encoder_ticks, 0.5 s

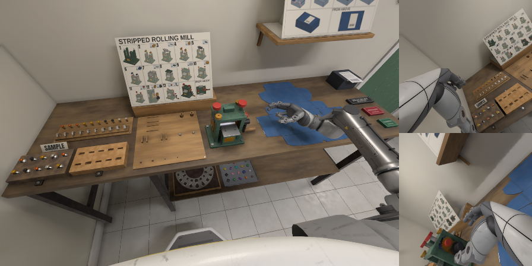R joints 3 57 2 84 142 -59 8, 557 -419 122, -1 100 -1, 100 1 -9, 73, tips 11 6 134, 26 96 136, 7 95 135, -11 44 70. L joints 0 89 47 122 95 -98 32, 435 516 446, 0 0 -100, -100 0 0, 104, tips 9 10 133, 25 -112 135, 6 -113 135, -11 -113 131. Torso joints 715. Base. Head -9 51. Camera 128 -12 599, 61 -10 -78, -16 -99 0
2087,2697,2074,2999,3663,1372,2135,73,11,6,134,26,96,136,7,95,135,-11,44,70,2047,3064,2577,3436,3125,930,2411,104,9,10,133,25,-112,135,6,-113,135,-11,-113,131,715,0,0,2048,1945,2633

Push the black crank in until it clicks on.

2076,2698,2126,2997,3646,1334,2167,74,12,5,134,26,96,135,7,96,135,-11,43,71,2047,3064,2577,3437,3124,931,2411,104,9,10,133,25,-112,135,6,-113,135,-11,-113,131,716,0,0,2048,1945,2632
